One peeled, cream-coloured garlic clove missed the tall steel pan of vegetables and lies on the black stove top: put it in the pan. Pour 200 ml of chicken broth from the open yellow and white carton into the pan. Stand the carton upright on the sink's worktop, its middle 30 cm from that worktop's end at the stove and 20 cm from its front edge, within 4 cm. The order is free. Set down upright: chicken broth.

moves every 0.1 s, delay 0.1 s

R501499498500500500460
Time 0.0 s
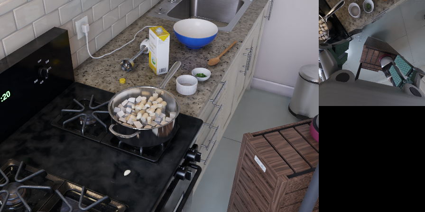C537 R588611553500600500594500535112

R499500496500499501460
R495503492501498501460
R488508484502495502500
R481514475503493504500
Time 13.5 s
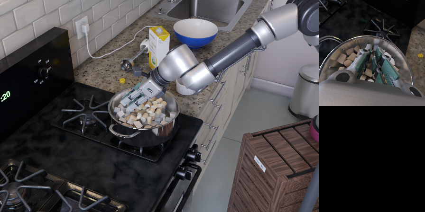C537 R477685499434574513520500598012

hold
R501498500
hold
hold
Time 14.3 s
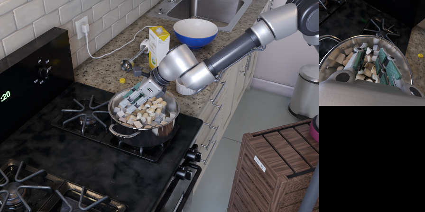C537 R477682499434574513519500598032

R504455499500500500540
R505457498500500500540
R505470498500500500540
R503484498501501500540
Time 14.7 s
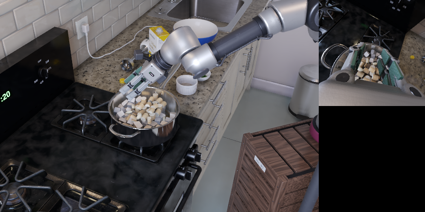C537 R478668499434574512519501598069

R502494499501500500540
R501498499500500500539
hold
hold
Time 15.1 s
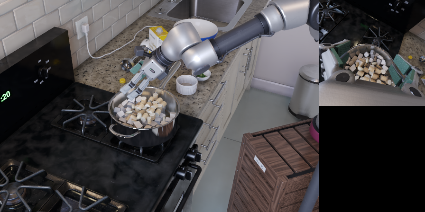C537 R478666499434574513519500598111

hold
hold
R499497505501500501500
R496495512501500502500
R491493525501499505500
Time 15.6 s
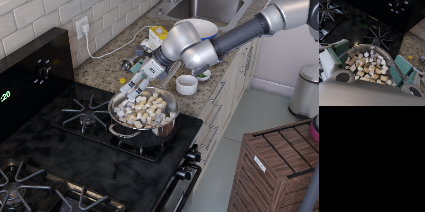C537 R478666500434574513519500598112

R487490535502499507500
R485487546502498509500
R484485551503497510500
R486485556503496511500
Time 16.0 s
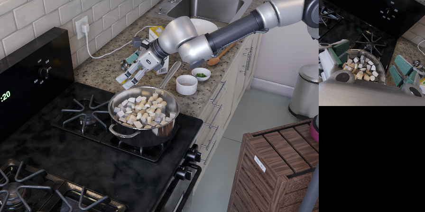C537 R472662515427567513517500598112

R489485557504496511500
R493485558504496510500
R497485559504495510500
R500486560504494509500
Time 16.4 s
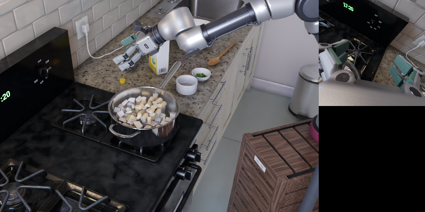C537 R467658538418556512512497599112

R505487560504493509500
R510489558503492508500
R515490557503492507500
R521494555503491506500
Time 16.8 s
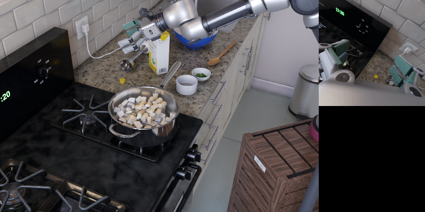C537 R469654561411546505502493600112

R526496552503490505500
R532500550501490504500
R537501545500490503500
R542504541500489502500
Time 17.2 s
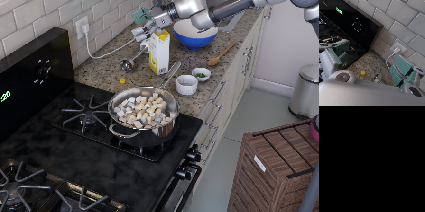C537 R480654582409540494489490599112

R545505537499489502500
R549507533498489501500
R551507529497489500500
R554508525497489499500
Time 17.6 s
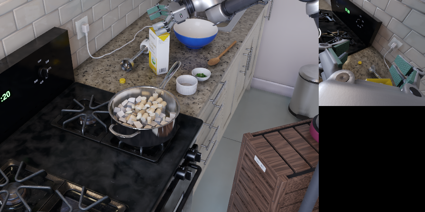C537 R498657597410538480475491596112

R554509521496489499500
R550511518495490499500
R542515516495492499500
R527522516496494499500
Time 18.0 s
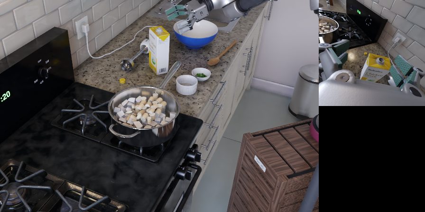C537 R518661606414537466462496592112

R511530516497496499500
R494538517
R485543517
R482542515
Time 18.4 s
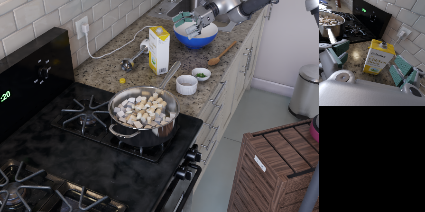C537 R521674612416537461458500591112

R485536513
R489525509
R493515506
R497506502
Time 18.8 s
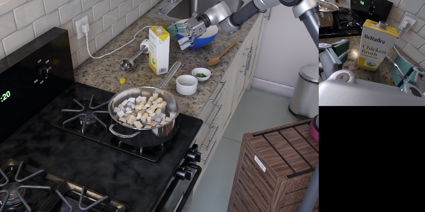C537 R516688618416537460457500591112

hold
hold
hold
R496500497
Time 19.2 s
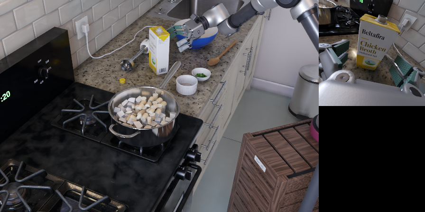C537 R515689618416537461458500591112

R491502495
R482505491
R477507488
R474509487
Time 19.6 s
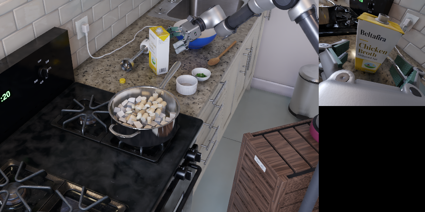C537 R509691615416537461458500591112

R476510488
R482507491
R489504493
R495500496
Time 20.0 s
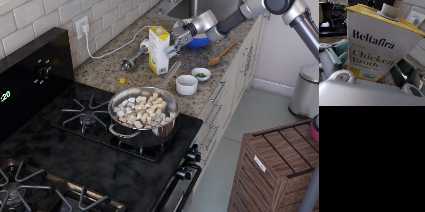C537 R501695612416537461458500591112

hold
hold
R501498500500501500470
hold
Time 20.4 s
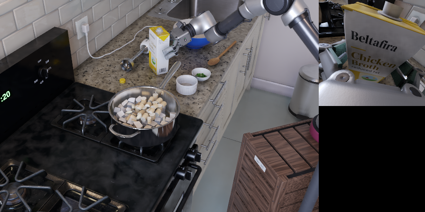C537 R500695611416537461458500591112

hold
hold
hold
hold
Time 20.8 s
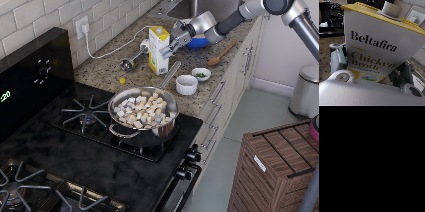C537 R500695611416537462459500591088

hold
hold
hold
R502494499500499499494
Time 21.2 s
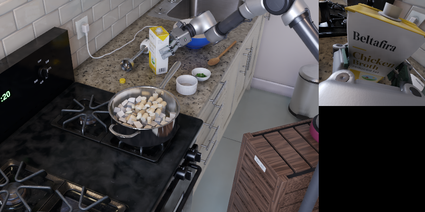C537 R500695611416537462459500591086

R502488500
R502478500
R501470500
R501472499
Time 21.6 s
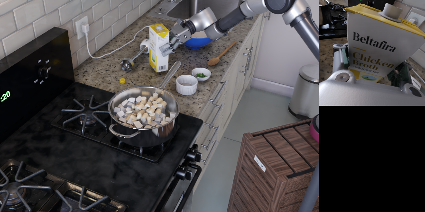C537 R500689611416538461458500591086

R502478499
R502487499
hold
hold
